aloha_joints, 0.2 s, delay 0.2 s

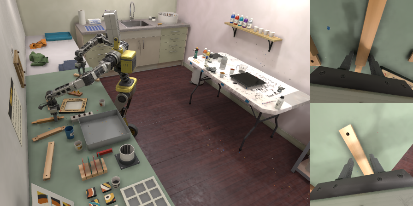R joints 98 18 -114 87 -80 69 -97, 465 -60 52, -1 0 -100, -31 -95 0, 48. L joints 97 85 -121 61 103 -69 7, 326 657 16, 0 0 -100, 56 -83 0, 46. Torso joints 436. Base. Camera -621 1812 1097, 12 -82 -56, -98 -19 6
[1.688, 1.484, -2.120, 1.060, 1.805, -1.200, 0.128, 0.41, 1.709, 0.318, -1.993, 1.518, -1.396, 1.204, -1.687, 0.44, 0.436, 0.000, 0.000, 0.000]

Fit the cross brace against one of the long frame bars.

[1.687, 1.483, -2.119, 1.059, 1.805, -1.201, 0.128, 0.00, 1.709, 0.318, -1.993, 1.518, -1.396, 1.204, -1.687, 0.44, 0.436, 0.000, 0.000, 0.000]
